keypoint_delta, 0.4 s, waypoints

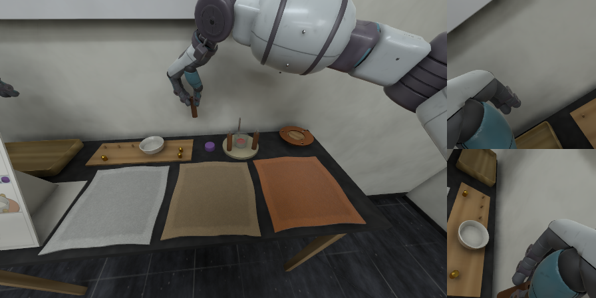R -110 218 492, 7 98 20, -93 -1 38, 9, tips 22 42 153, 30 70 154, 6 73 155. L -597 158 347, 0 100 0, 9 0 -100, 119, tips 21 13 152, 30 -130 154, 6 -130 154. Base. Head -5 42. Camera 416, 0 67 74, 100 0 0

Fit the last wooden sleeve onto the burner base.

R650500531492501502509501495t500510497i500495499m500495498 L500500500500500500500500500
